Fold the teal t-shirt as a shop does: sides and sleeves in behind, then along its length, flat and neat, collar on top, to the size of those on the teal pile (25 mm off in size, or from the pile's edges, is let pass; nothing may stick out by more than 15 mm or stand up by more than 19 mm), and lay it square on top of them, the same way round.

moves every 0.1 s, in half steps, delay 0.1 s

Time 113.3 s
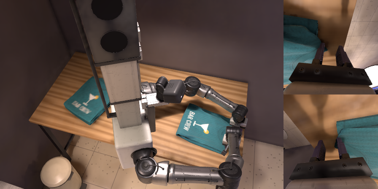C552 R610856418514599492412516545036e576780351 L629856452515599492587483454035e554798499

R515506491497500495500 L510500494499500498500
R512506493 L510498494499500498500
R510508492 L505500495
R506508493499502498500 L503500497
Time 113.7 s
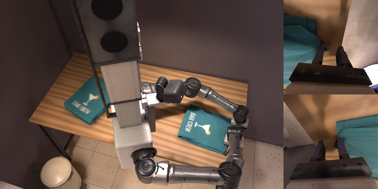C552 R613855417516598491413518545036e576780351 L631856450517598491587481454035e555798497

R503506495 L502500499
R503502495 L504494499
R506494493 L505486497
R506482493500500500500 L507476496
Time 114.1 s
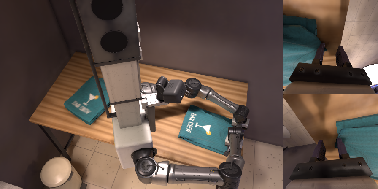C552 R614855417517598491413519546036e576780351 L632856450517598491587481455035e555798496

R506470493501500502500 L507468498501500502500
R499458496501500504500 L503458505503500505500
R488452499501500504500e497468489 L495452513503500505500
R474452506503500505500e497468489 L484454523503500505500
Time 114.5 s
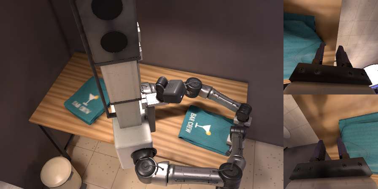C552 R615849415515599492413517546035e575777349 L633849450515599492587483454035e556794495

R465454510503500505500e495470486 L474454529503500505500
R460458513503500505500 L468458529503500505500
R457464514502500507500 L466464529503500505500
R459470515502500507500 L466470529502500507500
